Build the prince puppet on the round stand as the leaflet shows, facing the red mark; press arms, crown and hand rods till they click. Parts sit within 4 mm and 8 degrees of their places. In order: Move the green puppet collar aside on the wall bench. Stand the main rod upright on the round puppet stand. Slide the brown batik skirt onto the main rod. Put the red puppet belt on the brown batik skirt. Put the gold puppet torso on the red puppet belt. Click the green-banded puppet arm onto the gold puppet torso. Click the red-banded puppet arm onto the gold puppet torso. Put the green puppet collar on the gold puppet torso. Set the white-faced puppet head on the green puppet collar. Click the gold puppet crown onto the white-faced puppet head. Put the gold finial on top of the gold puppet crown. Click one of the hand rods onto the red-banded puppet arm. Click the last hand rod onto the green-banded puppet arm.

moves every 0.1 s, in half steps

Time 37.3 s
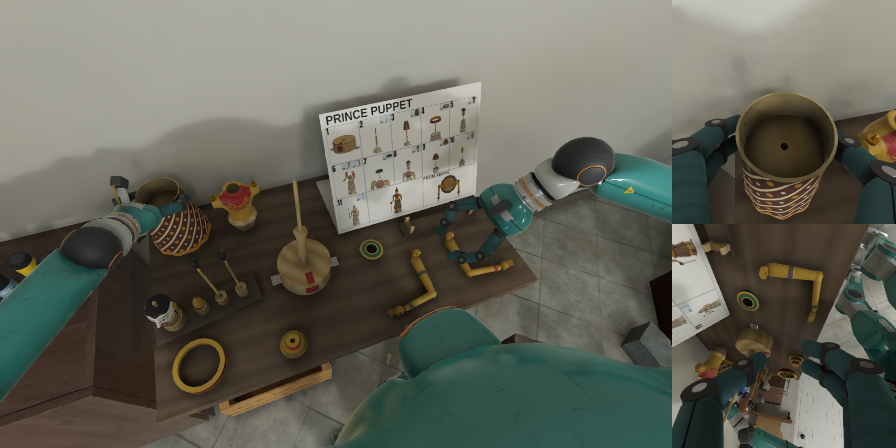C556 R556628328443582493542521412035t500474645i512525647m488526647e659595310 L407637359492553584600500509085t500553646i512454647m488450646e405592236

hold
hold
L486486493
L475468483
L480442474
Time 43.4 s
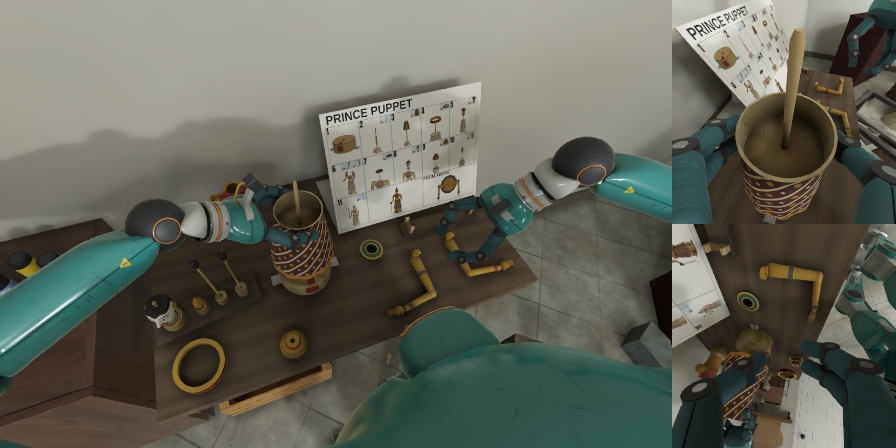C556 R557628329443582493542521412035t500474645i512525647m488526647e659595310 L483620338569553549558500418085t500553645i512453647m488450646e405585245

L500532500
L500520500
L498510499
hold
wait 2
Lt500493500i500506500m500506500
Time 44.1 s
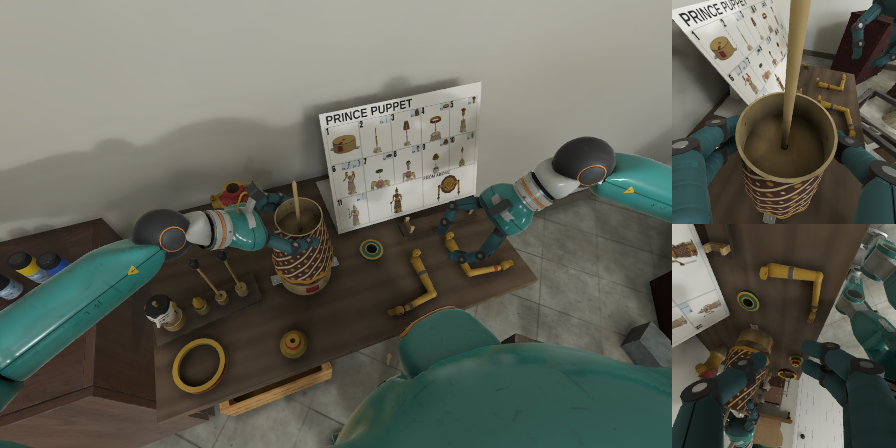C556 R557628329443582493542521412035t500474645i512525647m488526647e659595310 L483625338569553549558500418085t500554645i512453647m488450646e405588244

Lt500499500i500501500m500501500
Lt500501500i500499500m500499500
Lt500502500i500497500m500497500
Lt500503500i500496500m500496500
Lt500505500i500491500m500494500
Lt500504500m500496500
L502500501t500501500i500495500m500498500
Lt500499500
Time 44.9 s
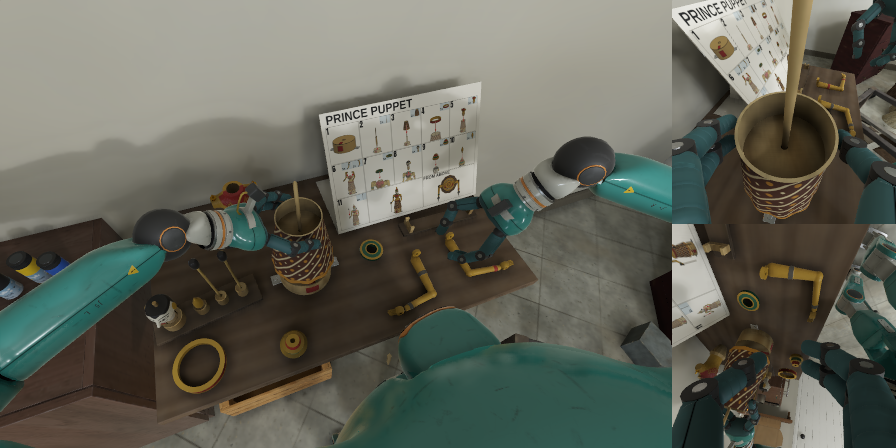C556 R557628329443582493542521412035t500474645i512525647m488526647e659595310 L483625338569553549558500418099t500559645i512444647m488443646e405588244

Lt500498500
hold
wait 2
L485488490
L469476477t500504500i500495500m500496500
L461458466499500502500t500512500i500487500m500488500
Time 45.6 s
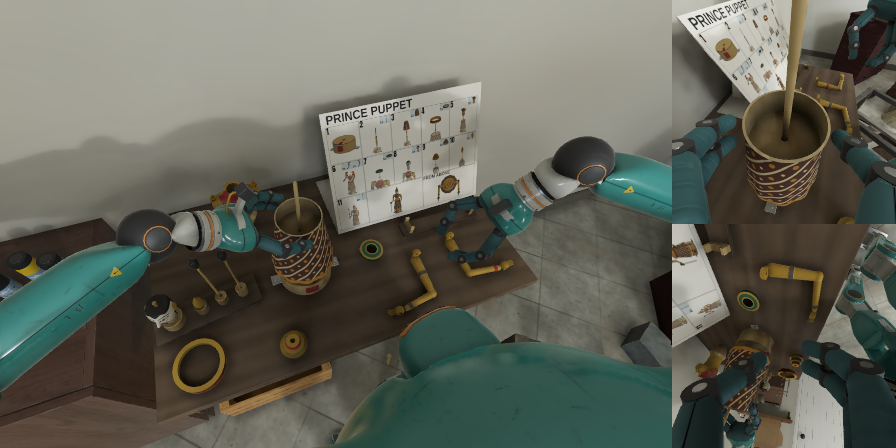C556 R557628329443582493542521412035t500474645i512525647m488526647e659595310 L479621334569553549558500419100t500559645i512442647m488442647e404585241

L459444456495500504500m500488500
L468430449494500508500t500509500
L476426447492500512500
L484448458492502512500
L495474470494502508500
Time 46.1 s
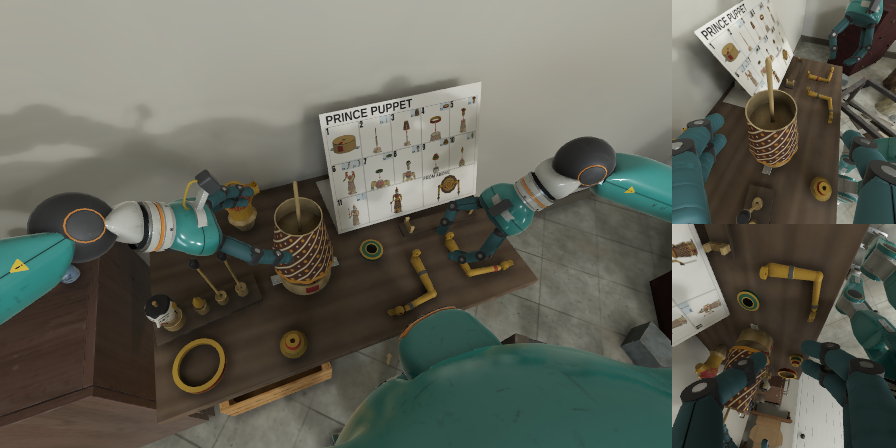C556 R557628328443582493542521412035t500474645i512525647m488526647e659595310 L472606323564561546558501419122t500570645i512431647m488431646e406557228

L496486478495502504500e507484481
L491488478495502504500e499512477
L489486478495500506500e493532478
L490484477496500507500
L488486476495500509500
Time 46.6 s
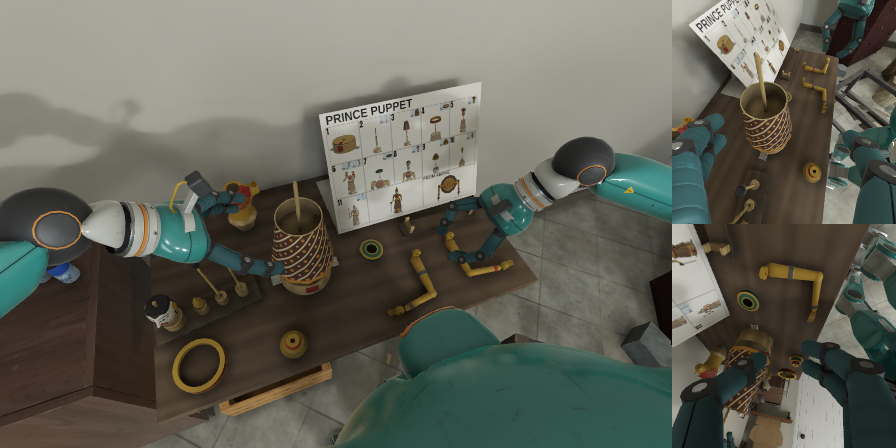C556 R557628329443582493542521411035t500474645i512525647m488526647e659595310 L469602316560567543558500418123t500570645i512431647m488431646e405561222

L480504456491500513500
L469528434484500521500
L462550431484500523500
L463566440484500521500
L465578450486500518500
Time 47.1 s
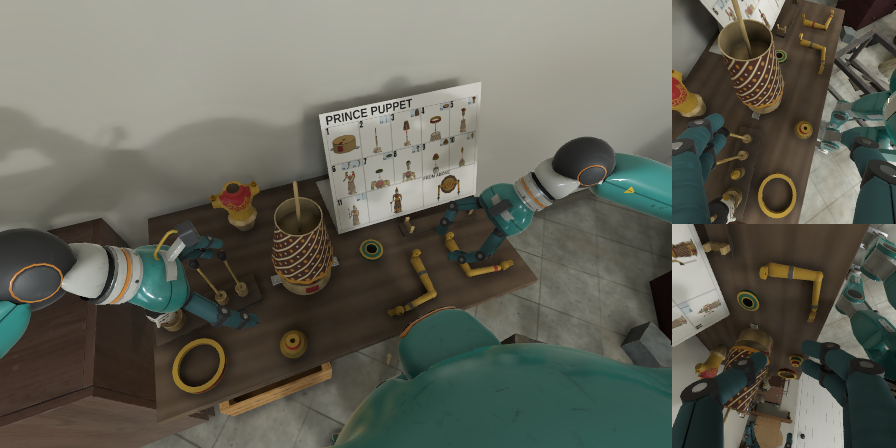C556 R557628328443582493542521412035t500474645i512525647m488526647e659595310 L460614300547582533558500419123t500570645i512431647m488431646e405573212

L466584457489500517500
L466586462489500517500e507508470
L464584465489500517500
L462584469490500515500
L458584472490500515500
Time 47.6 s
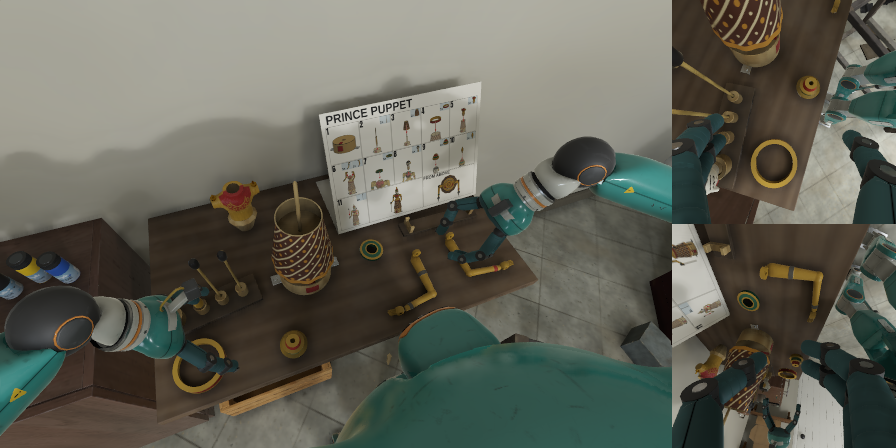C556 R557628329443582493542521412035t500474645i512525647m488526647e659595310 L450638289534591525558500419123t500570645i512431647m488431646e407577204

L453586473488500514500
L450584474488500514500e498494504
L451576477490500515500e497492510
L451568481493500514500e496494507
L456552484494500511500
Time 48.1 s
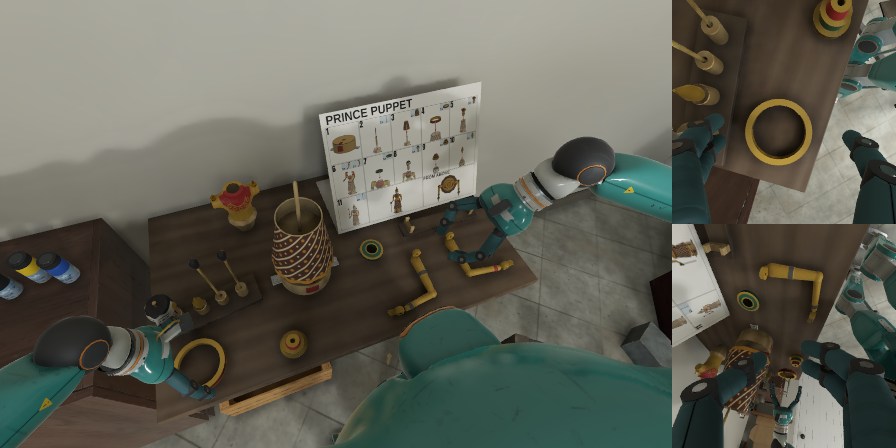C556 R557628329443582493542521412035t500474645i512525647m488526647e659595310 L436659283522596516558500418123t500570645i512431647m488431646e407576205

L467534490494500508500
L483518493
hold
L500500500
hold
L499502502
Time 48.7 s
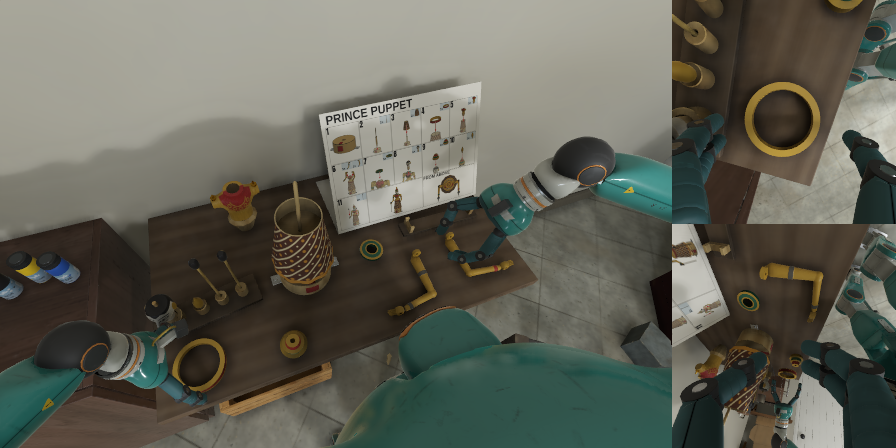C556 R557628329443582493542521412035t500474645i512525647m488526647e659595310 L433662282520597514558500418123t500570645i512431647m488431646e407576206

L503512504502500501500
L504526505
L506534505
L506536505t500496500i500503500m500504500
L506532505502500501500t500494500i500505500m500506500
